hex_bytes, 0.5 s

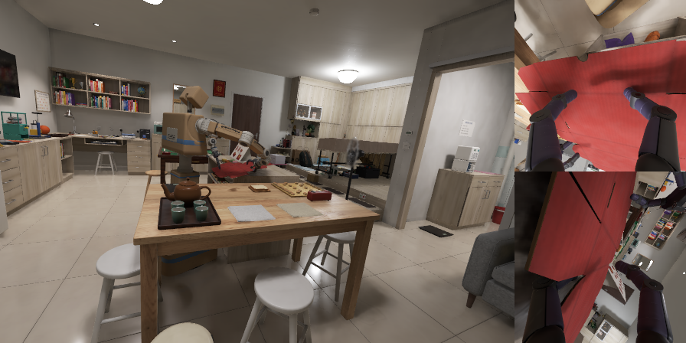R -40 330 1848, -56 41 72, -53 -85 7, 46, tips 0 -31 146, 0 31 147. L -303 366 1884, 37 91 -20, -16 27 95, 72, tips 0 44 146, 0 -44 147. Base. Camera 386, 2 19 98, 100 -9 0

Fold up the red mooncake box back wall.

800800800800800800A458008008008008008006E57CC7067946DC8826A080080E7FD800800800800800800
